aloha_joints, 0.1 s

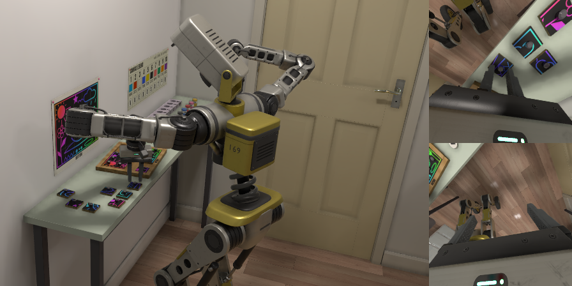R joints -3 107 34 130 -57 100 -131, 269 -300 257, 0 0 -100, 0 -100 0, 110. L joints 102 54 -117 137 -99 73 47, 293 184 39, 0 0 -100, 58 81 0, 26. Torso joints 353. Base. Camera -942 1292 904, 57 -72 -39, -76 -65 9
[1.774, 0.949, -2.049, 2.391, -1.723, 1.271, 0.816, 0.24, -0.058, 1.876, 0.589, 2.278, -0.991, 1.742, -2.281, 1.00, 0.353, 0.000, 0.000, 0.000]

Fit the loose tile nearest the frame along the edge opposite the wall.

[1.738, 0.940, -2.066, 2.379, -1.770, 1.251, 0.824, 0.24, -0.058, 1.876, 0.588, 2.278, -0.991, 1.742, -2.281, 1.00, 0.353, 0.000, 0.000, 0.000]
